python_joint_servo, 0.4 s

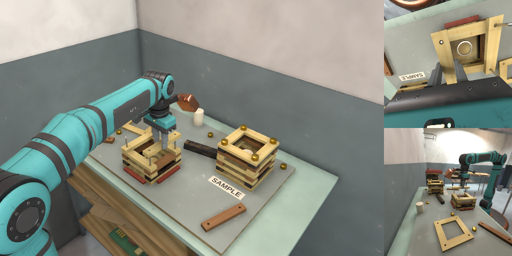R joints -25 -7 105 0 82 19, 539 225 157, 0 0 -100, -10 99 0, 28. Base. Camera 43 -439 789, 58 59 -57, 73 -69 2
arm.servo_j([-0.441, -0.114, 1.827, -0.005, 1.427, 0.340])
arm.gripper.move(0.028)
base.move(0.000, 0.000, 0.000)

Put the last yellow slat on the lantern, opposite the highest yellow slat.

arm.servo_j([-0.440, -0.106, 1.904, -0.005, 1.341, 0.340])
arm.gripper.move(0.023)
